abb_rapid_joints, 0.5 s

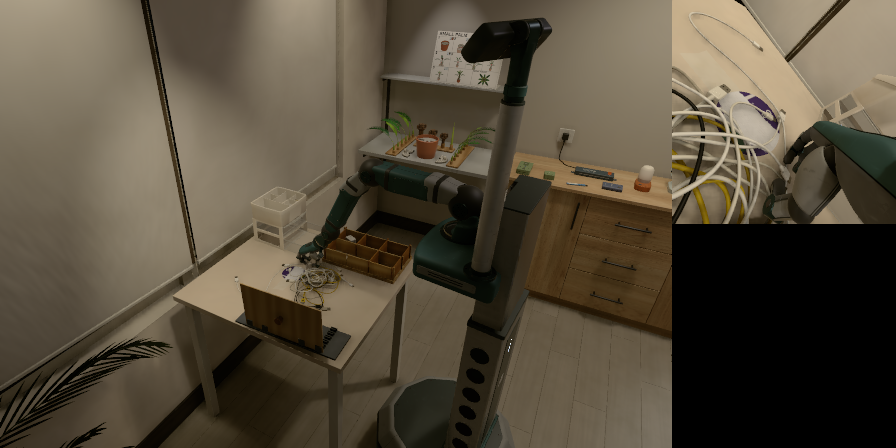R joints 1 82 73 -11 -12, 698 -7 -1, 1 -13 -99, 99 14 -1, 14, tips 17 25 106, 17 66 108, 6 43 74. Torso joints 756. Base. Camera -329 1239 1151, 50 -70 -51, -82 -58 0
MoveAbsJ [1.3,81.5,73.1,-11.5,-12.0], vmax, fine, tool0;
g_MoveTo 14.5;
Set_thumb [17.4,25.3,106.4];
Set_index [17.4,66.2,107.8];
Set_middle [6.0,43.3,74.0];
Set_torso [756.3];
Set_base [0.0,0.0,0.0];

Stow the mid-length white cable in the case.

MoveAbsJ [1.2,81.7,73.1,-11.7,-11.9], vmax, fine, tool0;
g_MoveTo 10.9;
Set_thumb [17.4,28.1,106.7];
Set_index [17.1,66.6,107.6];
Set_middle [6.0,43.2,74.0];
Set_base [0.1,0.0,0.0];
